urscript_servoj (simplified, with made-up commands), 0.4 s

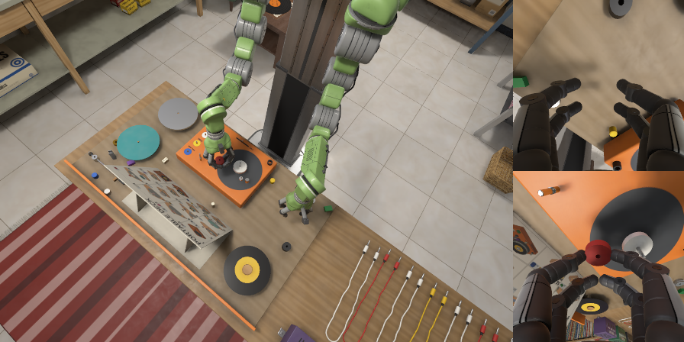R joints -21 1 44 72 140 134 4, 519 18 159, 12 22 -97, -88 48 0, 28, tips 18 -22 147, 18 22 146, -18 8 142, -18 -8 142. L joints 20 -10 55 63 128 138 -118, 473 343 105, 0 0 -100, 70 -71 0, 46, tips 18 31 146, 18 -31 147, -18 -31 146, -18 31 146. Torso joints 832. Base. Camera 872 351 1114, -39 -19 -90, -61 79 10
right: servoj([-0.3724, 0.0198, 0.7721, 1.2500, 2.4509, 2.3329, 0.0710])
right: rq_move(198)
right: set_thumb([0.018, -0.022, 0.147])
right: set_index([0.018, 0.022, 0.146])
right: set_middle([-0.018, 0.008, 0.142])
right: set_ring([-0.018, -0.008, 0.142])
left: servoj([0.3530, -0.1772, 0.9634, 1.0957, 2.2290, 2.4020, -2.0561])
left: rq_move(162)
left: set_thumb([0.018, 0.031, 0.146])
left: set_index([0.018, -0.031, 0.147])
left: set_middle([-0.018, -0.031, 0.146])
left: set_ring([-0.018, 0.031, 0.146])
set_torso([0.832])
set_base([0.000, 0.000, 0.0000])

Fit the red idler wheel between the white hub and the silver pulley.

right: servoj([-0.5574, 0.1230, 0.6535, 1.2177, 2.4876, 2.2057, 0.3342])
right: rq_move(229)
right: set_thumb([0.018, -0.011, 0.143])
right: set_index([0.018, 0.007, 0.141])
right: set_middle([-0.018, 0.009, 0.142])
right: set_ring([-0.018, -0.007, 0.142])
left: rq_move(161)
left: set_middle([-0.018, -0.031, 0.147])
set_base([0.000, 0.000, -0.0004])
